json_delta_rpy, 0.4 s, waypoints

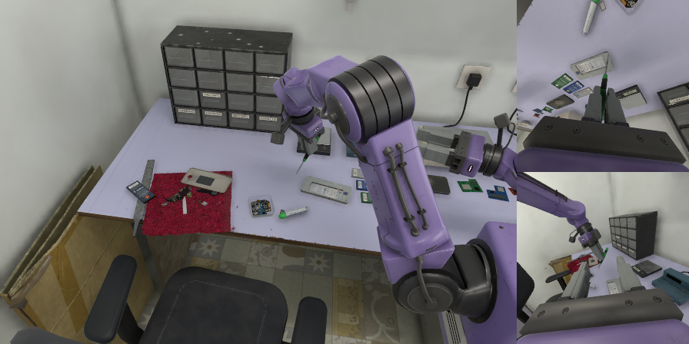R 417 195 264, 34 94 -4, 94 -34 1, 49. L 480 438 169, 27 -22 -94, 70 72 3, 12. Camera -282 448 756, 73 12 -67, 16 -99 0

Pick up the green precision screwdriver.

{"right": {"position": {"x": 37.6, "y": 65.4, "z": -95.2}, "rotation": {"roll": 1.9, "pitch": -0.4, "yaw": -1.7}, "grip": 0.38}, "left": {"position": {"x": 6.6, "y": -43.1, "z": 7.5}, "rotation": {"roll": -15.4, "pitch": -14.2, "yaw": 4.5}, "grip": 0.00}}
